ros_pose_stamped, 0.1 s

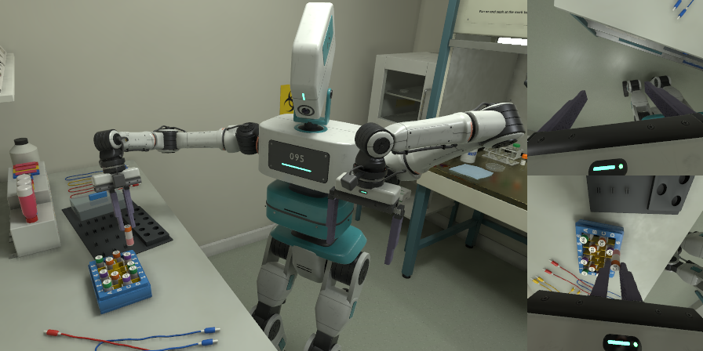R 479 -390 170, 11 29 -95, -92 40 1, 20. L 342 277 280, 0 0 -100, 0 -100 0, 128. Base. Camera 1074 496 781, -76 -50 -41, -56 83 2
right_pose: {position: {x: 0.4793, y: -0.3902, z: 0.1699}, orientation: {x: -0.541, y: 0.826, z: 0.091, w: 0.128}}
right_gripper: {position: 0.0203}
left_pose: {position: {x: 0.3420, y: 0.2775, z: 0.2797}, orientation: {x: -1.000, y: 0.000, z: 0.000, w: 0.000}}
left_gripper: {position: 0.1280}
base: {forward: 0.0000, left: 0.0000, turn_left: 0.000}

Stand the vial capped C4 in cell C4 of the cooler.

right_pose: {position: {x: 0.5185, y: -0.3744, z: 0.1644}, orientation: {x: -0.530, y: 0.833, z: 0.084, w: 0.132}}
right_gripper: {position: 0.0003}
